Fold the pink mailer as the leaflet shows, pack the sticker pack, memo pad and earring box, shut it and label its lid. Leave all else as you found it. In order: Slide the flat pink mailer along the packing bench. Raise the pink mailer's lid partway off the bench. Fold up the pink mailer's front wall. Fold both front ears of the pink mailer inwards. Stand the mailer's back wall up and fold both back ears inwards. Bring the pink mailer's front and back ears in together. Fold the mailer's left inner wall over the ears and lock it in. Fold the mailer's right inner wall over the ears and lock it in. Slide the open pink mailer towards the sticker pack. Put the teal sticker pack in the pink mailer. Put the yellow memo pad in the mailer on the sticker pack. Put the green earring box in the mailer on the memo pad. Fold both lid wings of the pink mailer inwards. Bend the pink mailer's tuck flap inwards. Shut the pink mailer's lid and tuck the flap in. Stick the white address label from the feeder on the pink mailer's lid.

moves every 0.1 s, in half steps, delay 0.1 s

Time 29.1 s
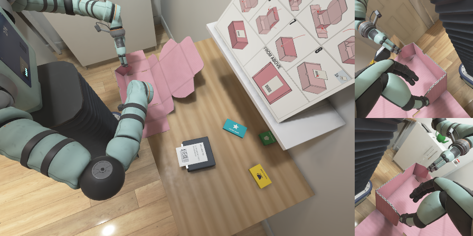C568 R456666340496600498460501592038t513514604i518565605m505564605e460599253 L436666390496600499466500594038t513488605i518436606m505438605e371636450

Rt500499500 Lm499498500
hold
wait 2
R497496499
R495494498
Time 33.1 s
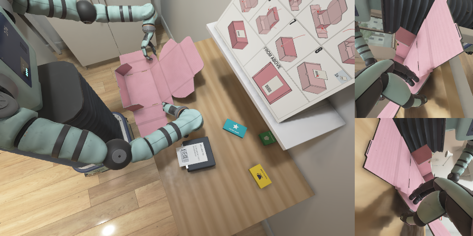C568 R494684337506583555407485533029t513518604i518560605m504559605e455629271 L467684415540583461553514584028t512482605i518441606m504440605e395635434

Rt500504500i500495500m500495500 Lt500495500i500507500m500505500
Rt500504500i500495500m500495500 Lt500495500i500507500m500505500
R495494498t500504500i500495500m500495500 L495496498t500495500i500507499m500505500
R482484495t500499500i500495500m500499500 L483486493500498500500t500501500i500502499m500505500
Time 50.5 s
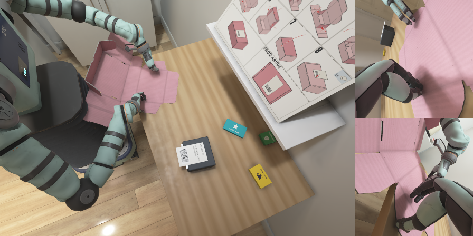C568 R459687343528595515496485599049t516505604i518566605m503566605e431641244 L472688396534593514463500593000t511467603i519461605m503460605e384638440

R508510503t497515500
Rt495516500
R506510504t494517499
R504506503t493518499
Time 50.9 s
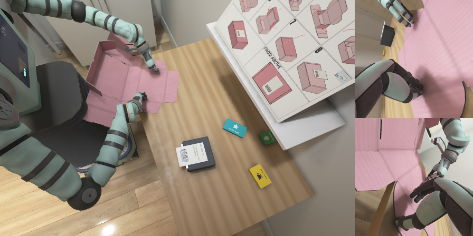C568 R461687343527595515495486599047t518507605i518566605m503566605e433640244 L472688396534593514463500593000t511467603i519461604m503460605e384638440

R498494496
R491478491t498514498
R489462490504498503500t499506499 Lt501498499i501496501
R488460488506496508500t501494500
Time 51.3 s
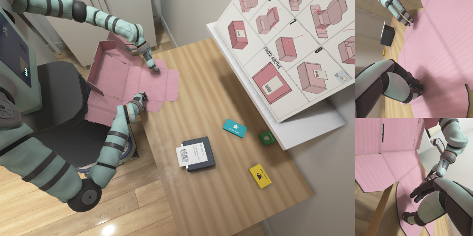C568 R461686342527595516495485599031t511523604i518566605m503566605e433639243 L472688396534593514463500593000t511467603i518462604m503460605e384638440

R486476485510494517500t502490501
R483490484514492524500t502490501
R482500482518492529500e510466480
R483504479517492532500e503476483
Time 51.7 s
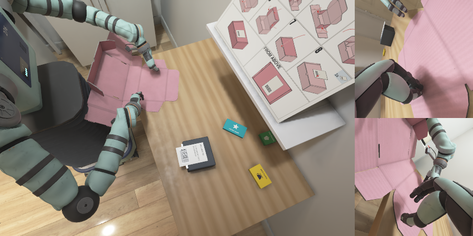C568 R457680339515596524493477597037t512516604i518566605m503566605e435631237 L472688396534593514463500593000t511467603i518462604m503460605e384638440

R482506480517492532500
R481506483517492532500
R482506482519492531500 Lt500497499
R481506483520490533500
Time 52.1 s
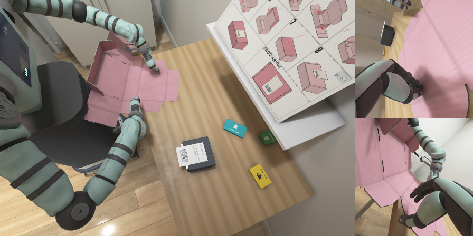C568 R453682335490593537494463593040t513513604i518566605m503566605e433629234 L472688396534593514463500593000t511467603i518462604m503460605e384638440

R481506483520490533500
R481506483519492531500
R479506484517492532500
R483504488516492528500
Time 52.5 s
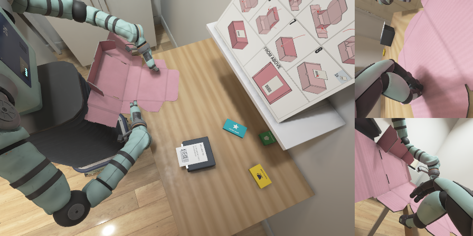C568 R449684331466581548499448586040t513513604i518566605m503566605e427636235 L472688396534593514463500593000t510467603i518462604m503460605e384638440

R490502494
Re495510504
hold
R498496501500500500500
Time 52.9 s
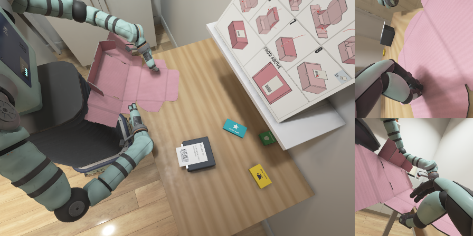C568 R446684330455572552503442582040t513513604i518566605m503566605e424640237 L472688396534593514463500593000t510467603i518462604m503460605e384638440

hold
R495502504
R488514517501500502500e490524520
R482522527502498504500t500505500i500496500m500495500e483534530
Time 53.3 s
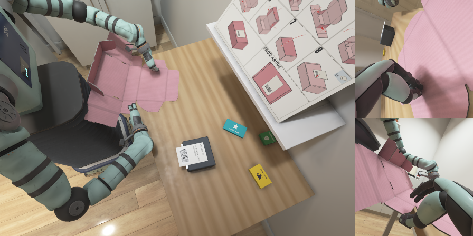C568 R446685331455572553503442582040t513513604i518566605m503566605e424641237 L472688396534593514463500593000t510467603i518462604m503460605e384639441

R479522526502498504500t500506500i500495500
R484518521499500503500m500495500
R487512515t500504500i500495500m500495500
R491506509t500504500i500495500m500495500
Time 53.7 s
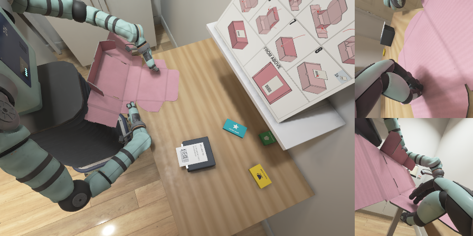C568 R442690336452570553504442581030t513519604i518561605m503561605e422646243 L472688396534593514463500593000t510467603i518462604m503460605e384638440

R495500504498500501500t500504500m501500500
R496496502496500500500t500499500i500495500m500501500 Lt501497500
R496490502494500501500i500495500
R498482505493500499500i500495500
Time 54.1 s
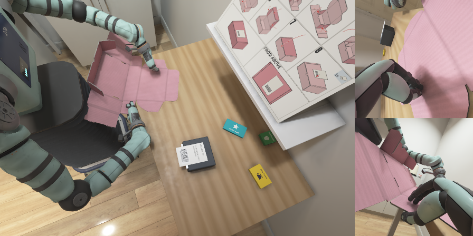C568 R441690336452571551504443582026t512519605i518555605m504560605e422647243 L472688396534593514463500593000t510467603i518462604m503460605e384638440

R499476507491500500500i500495500
R499474507492500502500i500495500
R500472509494500501500i500495500
R500472513491500500500i500495500
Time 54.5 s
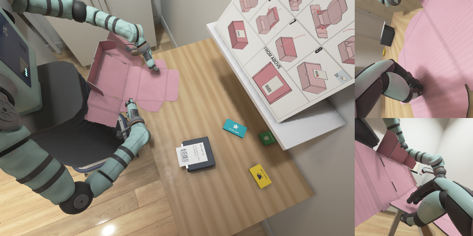C568 R441686338452574547505449586026t512517605i518549605m503560605e424644241 L472688396534593514463500593000t510467604i518462604m503459605e384638440

R501472520480500501500i500495500
R500476522471500500500i500495500
R500478524468500502500t501510498i499496498m500497499 Lt501498499
R500480527463500502500t502520495i499491495m500494498
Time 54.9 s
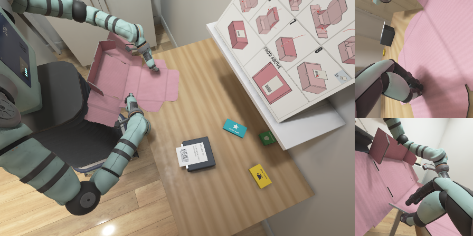C568 R441681342452581534505464593023t512517605i518544606m503560605e433637241 L472688396534593514463500593000t510467604i518462604m503459605e384638440

R499482529457498503500t503528491i499486492m500491497
R500486524463500502500i499489494
R500492513480502501500t502518493i499488494m500494499
R500494504t502518493i499486493
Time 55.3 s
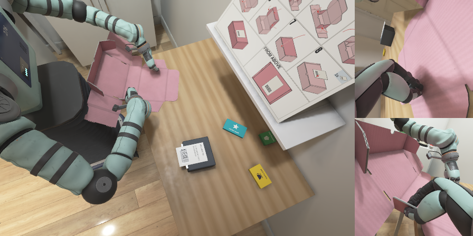C568 R442678346450586511505490599004t513529602i517540603m503552602e447627249 L472688396534593514463500593000t511467603i519461604m503459605e384638440

Rt502518493i498485493m500496500
Rt502519492i498484492
R497498499t502521492i497483492m500496500
Ri497482491
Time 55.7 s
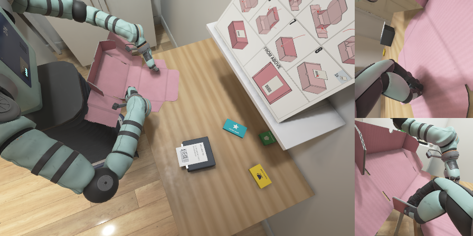C568 R442678346450586511506491599002t513529603i517539604m503547602e448626250 L472688396534593514463500593000t511467603i519462604m503459605e384638440

hold
hold
Rt503523490m500499499
R498498501500498500500
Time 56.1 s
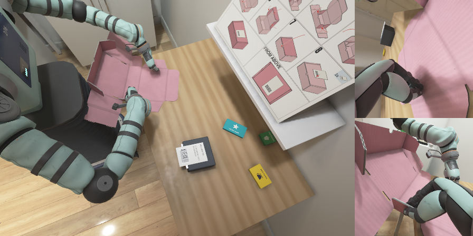C568 R442678346450586511506491599000t513528604i518538604m503545602e448626250 L472688396534593514463500593000t511467603i519461604m503459605e384638440

R508496494502492499500
R520494486506486499500
R527492483506484499500 Lt501497499
R531492485503482501500 Li500498500
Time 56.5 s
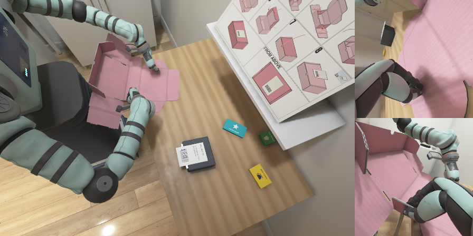C568 R445678344450586510499488599000t513528604i518538604m503544602e448626250 L472688396534593514463500593000t511467603i519460605m503459605e384638440

R532494487500482500500
R532494489499482498500
R532494489500482500500
R531494492500482500500
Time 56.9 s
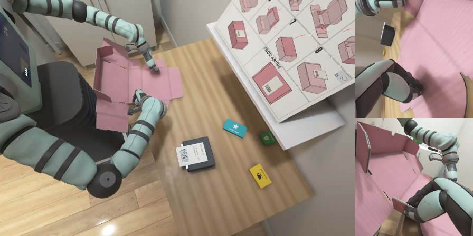C568 R452677341449586503485487598000t513528604i518538604m503544602e450625253 L472688396534593514463500593000t511467603i518461604m503459605e384638440

R522496494499488498500 L497482504
R510498497 L500460509
R503498501497498499500 L502448519t501501500i501494501m500496500
R504496503 L500448527t501511501i502485502m500490500
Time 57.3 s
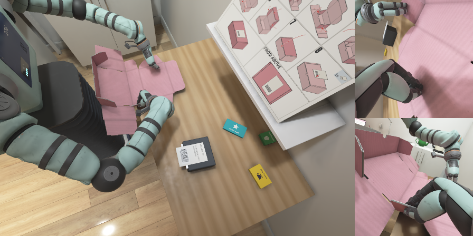C568 R457677340449586500478487597000t513529603i518538604m503544602e453625256 L473683397534593514463500593000t511467603i518460605m503459605e384637442

R512496506500498500500 L498452537t501518501i501477502m500484501
R522496509 L497454544t500517501m501483501
R528496511499498498500 L497456546t500511500i499487499m501487500
R528496513 L497456546
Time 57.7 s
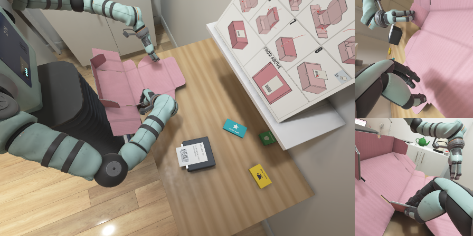C568 R461677341449586499477488597000t512529603i518538604m503545602e454625259 L473672406534593514463500593029t511482604i520440607m503443606e383631448

R530498512501498497500 L496456546t501501500i499498499
R531498514502498495500t506522490i497483490 L496456546
R530498512501498493500 L490460545
R530496512502498490500 L483466544
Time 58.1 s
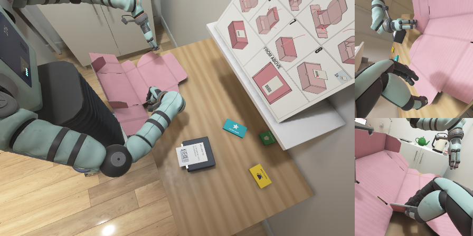C568 R468677344451587498475488596000t512529603i518537604m503546602e456624266 L472663416534593514463500593035t512485604i518437606m504438605e381624453

R529494510503498488500 L474472543i499501499
R528494511504496485500 L467476542
R528494511505496482500m501496498 L464478541i500501500
R528494511504498480500 L464480540
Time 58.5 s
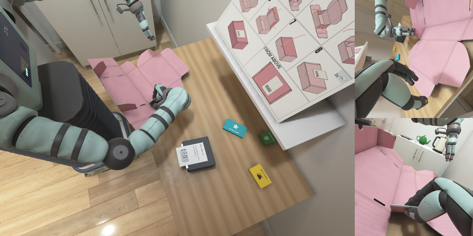C568 R475677347459591500471488595000t511529603i518537604m503547603e458624270 L466658426534593514463500593034t512485604i518438605m504438605e375620459

R527494509506498480500 L475486526
R524494508507498481500t508522490 L489494510
R524494508507498481500e506492508
R523494507506498480500
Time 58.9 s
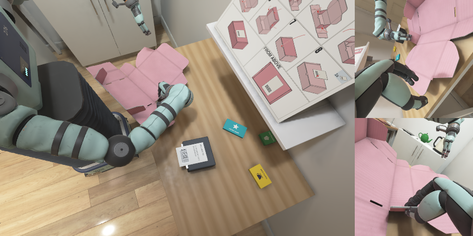C568 R482676350472596503468488594000t511530603i518537604m504548603e459623272 L462656431534593514463500593034t512485604i518438605m504438605e370618462

R515494504m499494497
R503496501502500495500
hold
Rt509522490
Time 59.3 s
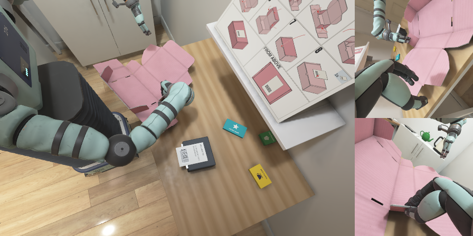C568 R485675351480598505466488593000t511529603i518537604m503547603e459622272 L462656431534593514463500593034t512485604i518438605m504438605e370618462

R499498498
hold
hold
L465494510
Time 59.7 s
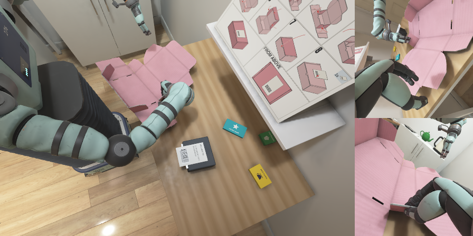C568 R485675351480598505466488593000t512529603i518537604m503547603e459622272 L462656431534593514463500593034t512485604i518438605m504438605e370618462

L434492520t500501500i500498500m500497500
L424496517501504497500
R495496498501500497500 L427500504502510495500
R490496494506492486500 L436506486503516492500
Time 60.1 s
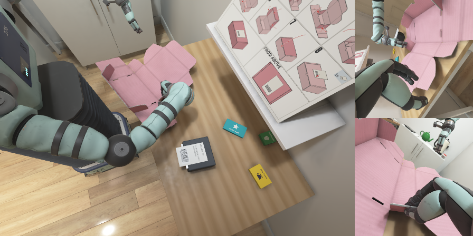C568 R485675351480598505466488593000t512529603i518537604m503547603e459622272 L449655434536592514465500594037t512485604i518436605m504435605e358615466

R485496487515484475500 L442510468504522489500
R481496484517482470500 L445514460505526487500
R479496484516482468500 L445516455504526485500
R479498484517482465500 L446516457504526485500
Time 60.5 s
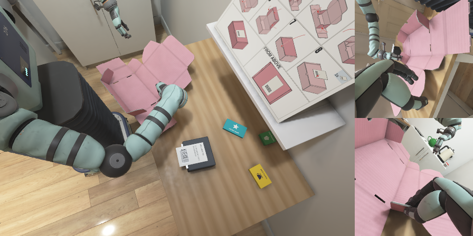C568 R482675349498599514453487587000t513529604i518537604m503545602e457623265 L437658427547588509482499598037t512485604i518436605m504435605e346616466

R479500484516482464500 L449516458505528487500
R479502484514484464500 L460520459505528487500
R481504483512486465500t508523490i497482489m500499499 L475526461504526485500
R481506483514488464500 L492532464504524485500
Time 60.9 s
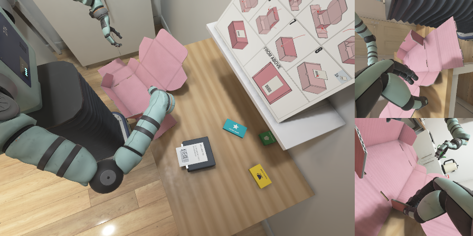C568 R479675346522594526440492579000t514529604i518538604m503544601e451626255 L427663418558581501502497600037t512485604i518436605m504435605e337619464

R481508483517490465500 L506538466504522485500
R481510483519494466500t506523490i497481489m500501501 L517542465504522485500
R481512483522496467500 L521538470504522485500
R483514484523498469500 L514522482502514490500
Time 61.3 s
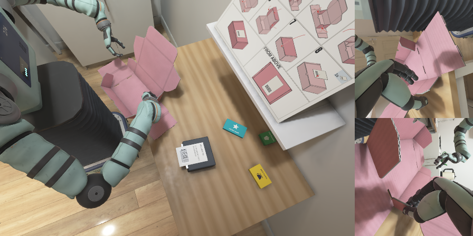C568 R475676343543581540434498575000t515529604i518539604m503544601e442631246 L430671410567574492519493598037t512485604i518436605m504435605e338629460

R486514485522500472500
R489508490514500482500 L499498498
hold
hold
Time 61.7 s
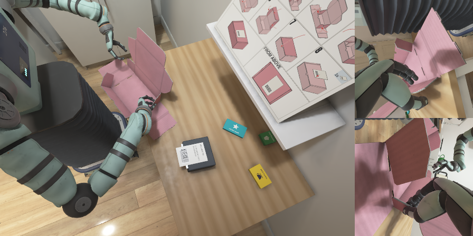C568 R473678340555567550433500574000t515529604i518538604m503544602e431637240 L431673409569572490523492597037t512485604i518436605m504435605e340633458

hold
L515514490492510511500
L529528482484518519500t501497500i500503500m500502500
R502500499 L527524483487514515500t501495500i500505500m500505500
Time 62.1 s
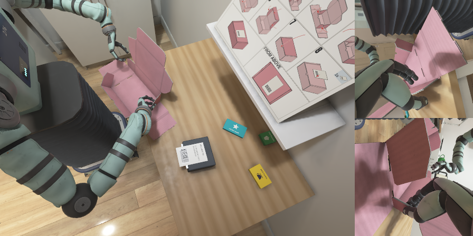C568 R473678340555567550433500574000t515529604i518538604m503544602e431637240 L433676407564575483528497596037t512485604i518436605m504435605e343634457

L515516486494508510500i500505500
L507512488t500496500i500505500m500505500
L504510489t500497500i500505500m500505500
L499504494500500500500t500497500i500505500
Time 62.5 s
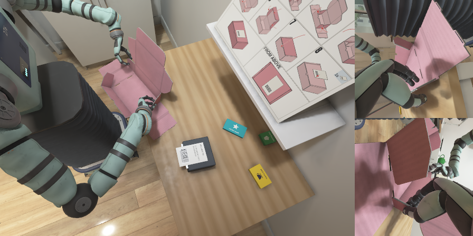C568 R473678340555567550433500574000t515529604i518538604m503544602e431637240 L437681404558578477533504594027t513480604i518442605m504441605e352637455

Lt500497500i500505500m500505500
Lt500497500i500506500m500505500
Lt500497500i500506500
L496494495499498503500t500496500i500506500m500505500
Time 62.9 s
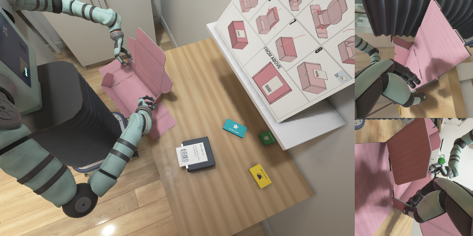C568 R473678340555567550433500574000t515529604i518538604m503544602e431637240 L437681403558578476533504594017t513477604i518448606m504446605e352637454

L492492488499494507500i500506500m500505500
Rt505522491 L487490482497488512500t500496500i500506500
L485490478496484515500t500496500i500506499m500505500
L486488471495482518500t500501500m499505500
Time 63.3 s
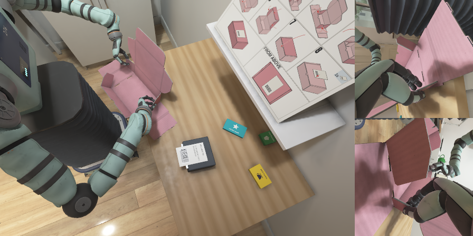C568 R473678340555567550433500574000t515529604i518538604m503544602e431637240 L435680401554582479526507596008t513474604i518455606m504452605e352637455

L489488468495478518500m499505500
L495490467500464518500t500499500i499500500m500501500e497508495
L499490465505448515500t501487497i499505498m500501499e492516488
L501490466506442513500t502477492i498511495m501503497e492526479
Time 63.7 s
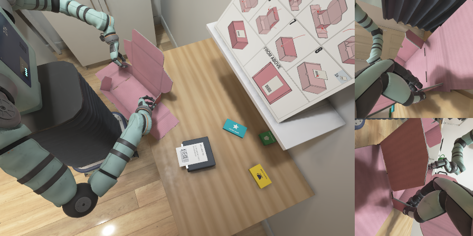C568 R473678340555567550433500574000t515529604i518538604m503544602e431637240 L433679394546588490502510599006t513476605i518458605m503455605e352637455

L505492469505442511500t502475490i499513493m500506496e497540466
R498498501502502499500 L508492476504450509500t502478490i499513493m501508496e505544460
R498498501502504499500 L511492486503462507500t503477490i501515492
R499496503499506498500 L515494499t503480491i500513493m500506497
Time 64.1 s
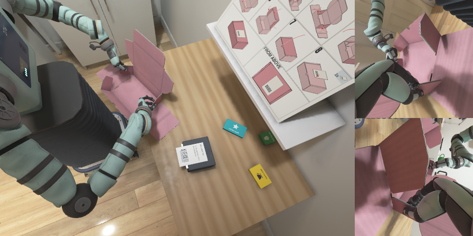C568 R473678340555567550434499575000t515529604i518538604m503544602e431637240 L434677389538592511462505593000t513470603i517460604m504456604e351644448

R500494504499510498500 L519494511501502502500t502485494i499510495m500504498
R498496505500512500500 L521496521500512500500
R496496506500516500500 L525496524500516500500t502483494
R496496506500516500500 L527496525500518500500t502484494m500503498
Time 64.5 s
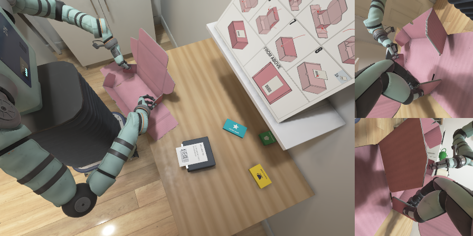C568 R473678341559567545440500580000t515529604i518538604m503544602e430638240 L439677392537592511464504593000t513470604i516460604m504456604e355644448

R498498505500516500500 L529496524500516500500t502483494i500511495m500504498
R497498508500516500500 L529498524502516499500t502481492i500513494
R496498506500518500500 L528498522502516499500t502482493i500512494
R496500506500516500500 L525498519500514500500t502485494i499510495m500504498
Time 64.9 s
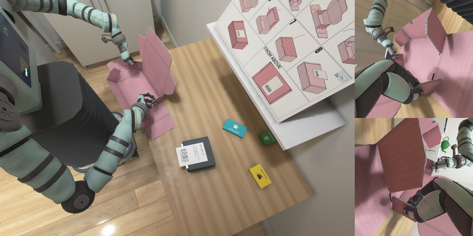C568 R473678342564567537451500587000t515529604i518538604m503544602e426643242 L446677397539592506476504597000t513470604i517460604m504456604e361638452

R496500506499512498500 L521498516500512500500
R497500504499510498500 L518498514500510500500
R499500503500508500500 L513498509499508498500t501484494i496507496
L507498505
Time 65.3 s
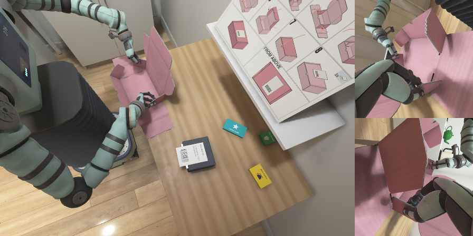C568 R473678343568567530459500591000t515529604i518538604m503544602e421648245 L450677400539592502485504599000t513471604i521462604m504456604e366636453

R498500501500502500500t504522491
Lt503484494i498509496
hold
Rt503517494i498485492
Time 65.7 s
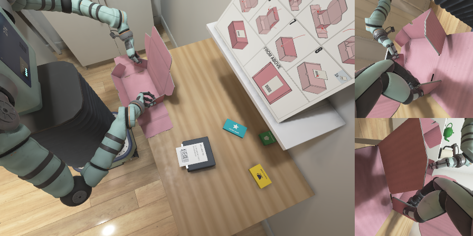C568 R473678343568567529461500592000t514529604i518538604m503544602e420650246 L451677401539592501486504599000t512470604i516460604m504456604e367636452

Rt501506498i499495498 Li500510495
Rt500499500i500501500
Rm500502500
Rt501499500i500502501m500503500
Rt501499499i500504501m500504500
